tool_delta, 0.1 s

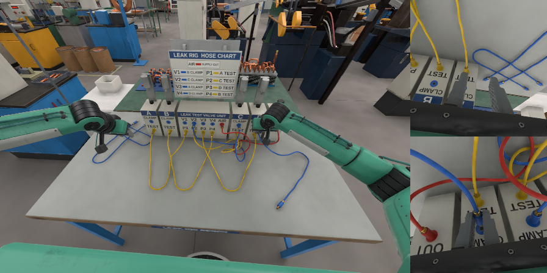R 271 521 555, 4 86 50, -100 0 7, 14. L -339 454 461, 4 87 50, -100 0 8, 35. Base. Camera 1461, 0 71 70, 100 0 0

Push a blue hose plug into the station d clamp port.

R499500501500500500486 L500500500 B500500500
